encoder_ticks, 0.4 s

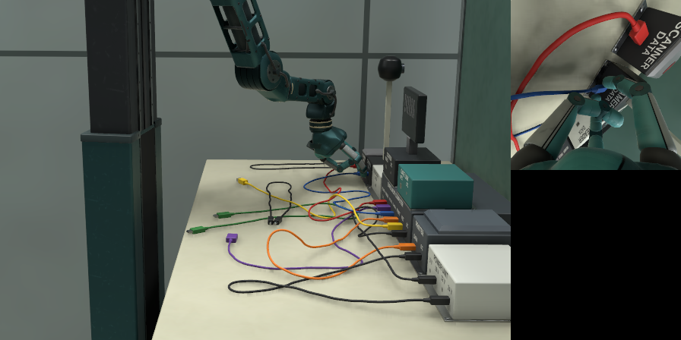R joints -60 22 59 -2 -78 50, 394 380 28, 67 13 -73, 72 10 69, 32, tips 0 29 105, 18 11 153, -19 11 153. Torso joints 837. Base. Camera 393 -1528 480, -14 96 -23, 99 14 1
1370,2297,2724,2029,1161,2620,32,0,29,105,18,11,153,-19,11,153,837,0,0,2048

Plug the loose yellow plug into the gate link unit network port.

1369,2243,2902,2034,1038,2551,32,0,29,106,18,10,153,-19,11,153,837,0,0,2048
